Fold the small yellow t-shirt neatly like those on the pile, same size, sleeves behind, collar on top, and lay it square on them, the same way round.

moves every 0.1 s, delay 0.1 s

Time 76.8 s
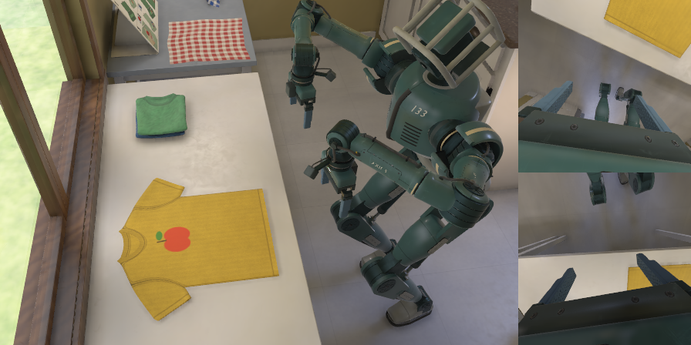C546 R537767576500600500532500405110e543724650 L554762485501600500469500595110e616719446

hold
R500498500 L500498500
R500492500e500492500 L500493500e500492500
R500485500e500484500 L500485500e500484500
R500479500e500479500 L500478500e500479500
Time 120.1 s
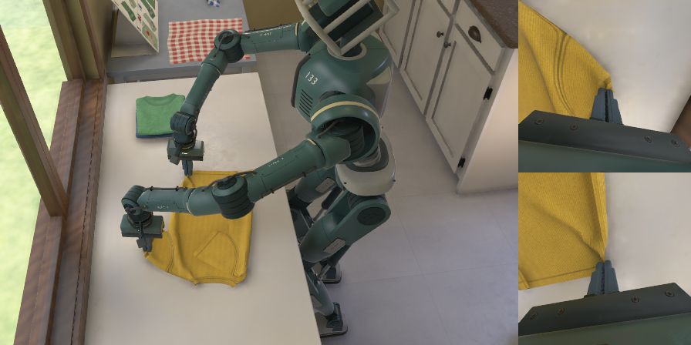C546 R447818560499600499400499503003e481736623 L425820485499600500400499503002e490735463

hold
L501502500
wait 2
R501501501 L501499500
R501499501500500500500 L501496500
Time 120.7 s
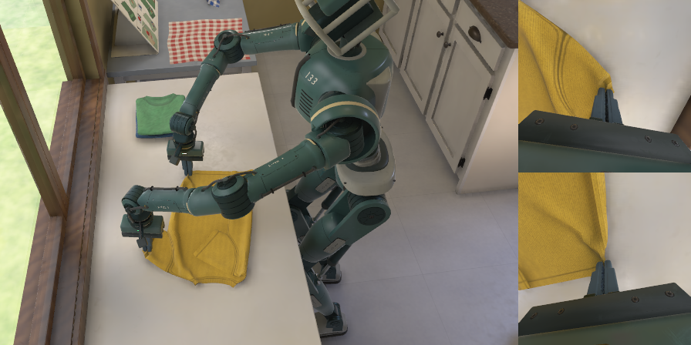C546 R448818560500600500400500503003e481736623 L425820485499600500400499503002e490734463

R500498501500500501500 L500494499500500501500
R500497501500500502500 L500492500
R500496500500500502500 L501490500500500502500
R500495500500500502500 L502489500500499502500
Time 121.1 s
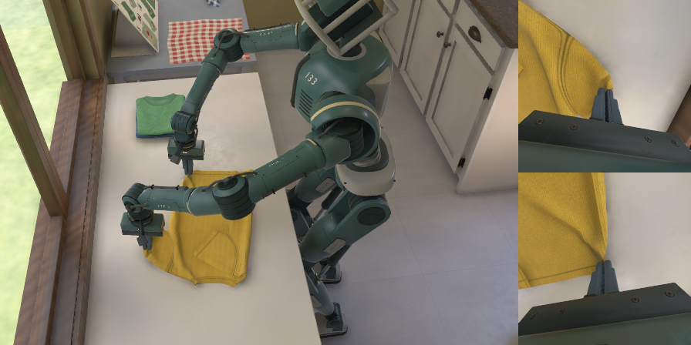C546 R448817561498600500400498503002e481735624 L425817485498600500400498503002e491733461

R501495500500500503500 L503488499500500502500
R501495500500500503500 L503487500501500502500
R501494500500500503500 L505485500501500503500
R502493500500500504500 L507484500500500503500
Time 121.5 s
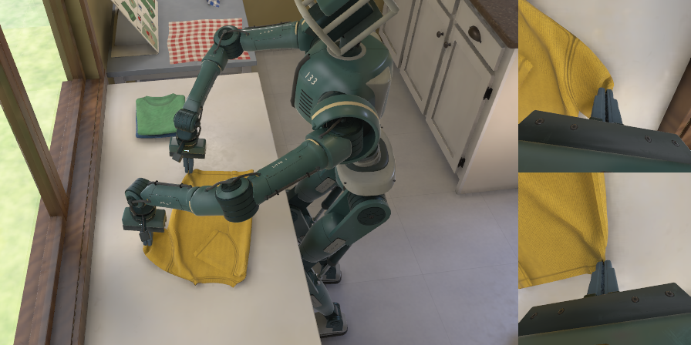C546 R448815561494600500400494503002e480734625 L427811485495600501400495503002e493730457

R503493500500500504500 L509483499500500503500
R503494500500500504500 L510484499500500503500
R503494500500500504500 L511484499500500503500
R504494500500500504500 L513485500500500503500
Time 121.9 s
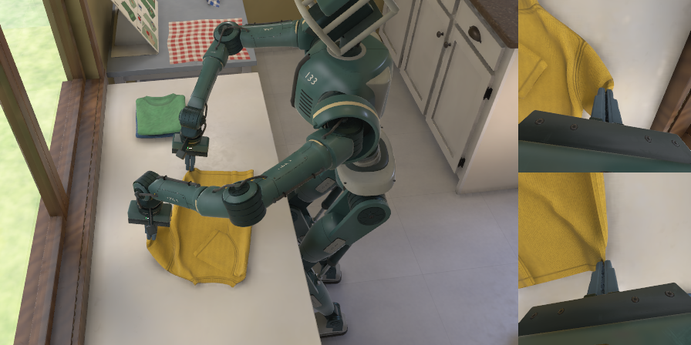C546 R449812561488599500401488503002e480731627 L431804485490599500401489503002e497726451

R505494500501500504500 L515486500500500504500
R505495499501500504500 L516487499500500504500e515489484
R505495499500500504500 L517489499501500503500
R506495500500500504500 L517489500501500503500
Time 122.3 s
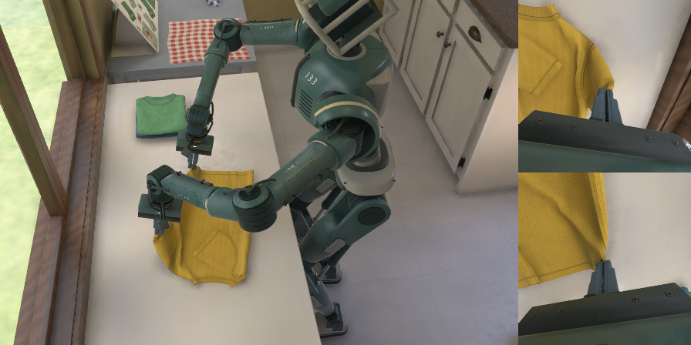C546 R451810560482598501402482503002e480729628 L437798485484599500401484503002e503722444

R506496500500500504500 L519491500500500503500
R506497500500500504500 L519492499500500503500
R507498500500500504500 L520494499500500503500
R507498499501500504500e499493499 L521494499500500503500
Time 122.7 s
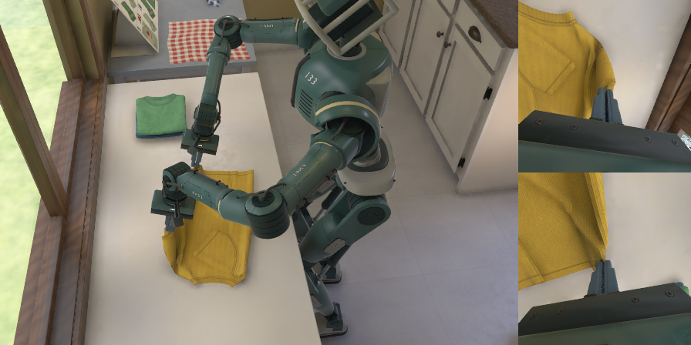C546 R454808561476597500403476503002e480728630 L445794484479598501402479503002e510720438

R506498499501500504500e499494498 L521496499500500504500
R506498499500500504500 L521497499500500504500
R507499500500500504500 L521499499500500503500
R507500500500500504500 L521501499500500503500
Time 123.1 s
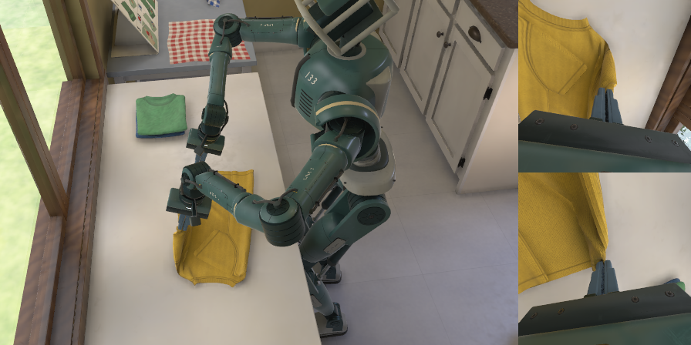C546 R457807560470595501405470503002e480726630 L454792484474596501404474503002e518719433

R507500500500500504500 L521502499501500503500
R507501500500500504500 L521503499501500503500
R507501500501500504500 L520505499500500503500
R506502499501500504500 L520507499500500504500
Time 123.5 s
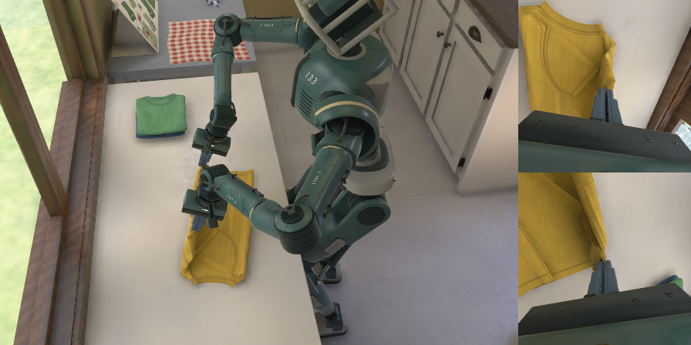C546 R460807560464593501407464503002e480726630 L463793484469595501405469503002e526720429

R506502499500500505500 L519508499500500504500
R506503499500500505500 L518509499500500503500
R506503500500500504500 L517509500500500503500
R505504500500499504500 L516511500500500504500
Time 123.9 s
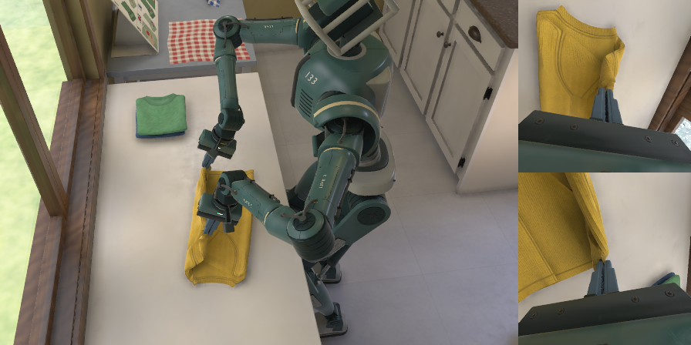C546 R462808560457590501410457503002e480728628 L472797484464593501407464503002e534722426

R505504500500500504500 L515512499500500504500
R505505500501500504500 L514513499500500503500
R504505500501500504500 L512514500501500503500
R503505500500500504500 L511515500501500504500
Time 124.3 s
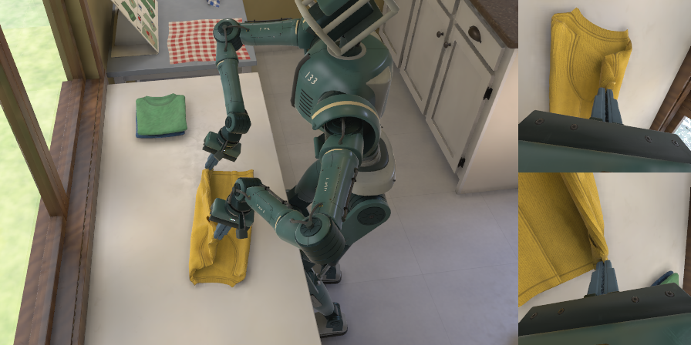C546 R464810560453588501412453502002e480729628 L477802484459591501409459503002e537724425

R503505500500500504500 L509515499500500504500
R502505500500500504500 L507514500500500503500
R502505500500500504500 L505514500500500503500
R501504500500500503500 L504513500500500503500
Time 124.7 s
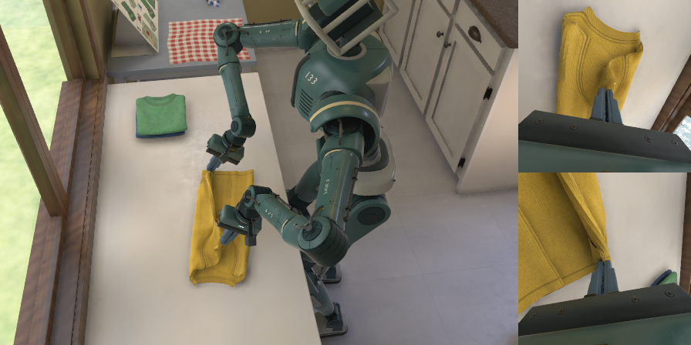C546 R465812560447585501415447503002e480732626 L481809483454589501411454502002e539726425

R501504500501500503500 L503511500500500503500
R500504500 L502510500
R500503500500499502500 L501509500500500502500
R500503500500499502500 L501507500e502506500
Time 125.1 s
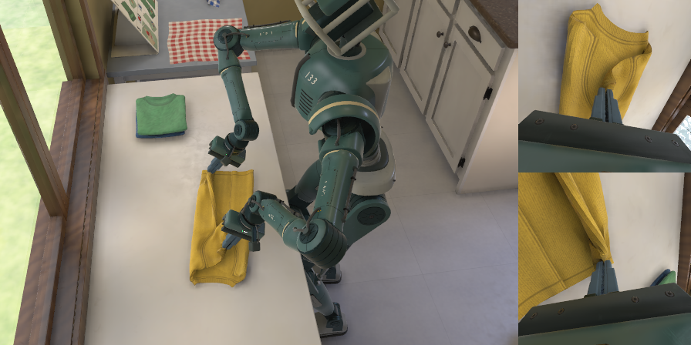C546 R465814560444583502417444502002e480733625 L482813483451587501413451503002e539728425

R501502500500500502500 L501506500e503507500
R500501500 L500505499500500501500e503506500
L499502500e502505501
Le501501500
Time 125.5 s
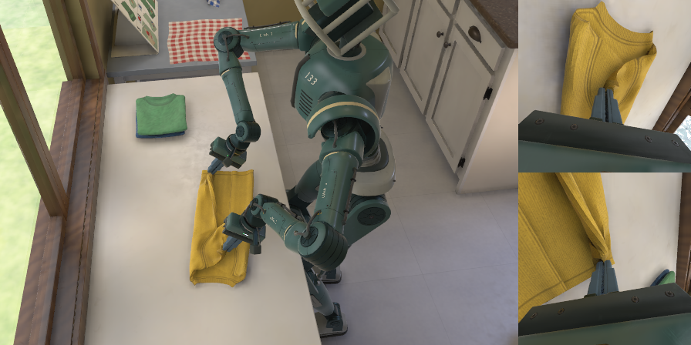C546 R466815560443582501418443502002e481734624 L482816483450587501413450503002e540730425

hold
hold
hold
L499497500
R499499500 L498494500
